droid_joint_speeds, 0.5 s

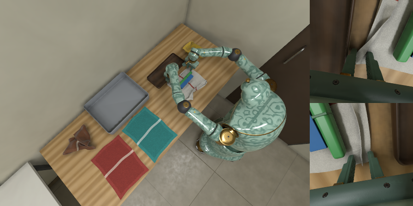R joints 122 13 -97 60 -116 109 -79, 690 -92 15, 0 -1 -100, 100 2 0, 27. L joints 120 11 -94 49 -121 113 -89, 720 126 15, 0 2 -100, -100 -1 0, 21. Torso joints 89. Base. Camera 377 616 1180, 25 -22 -94, -71 -70 -2

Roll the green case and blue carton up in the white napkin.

[0.00, 0.00, 0.00, 0.00, 0.00, 0.00, 0.00, 0.75, 0.00, 0.00, 0.00, 0.00, 0.00, 0.00, 0.00, 0.81, 0.000, 0.000, 0.000, 0.000]
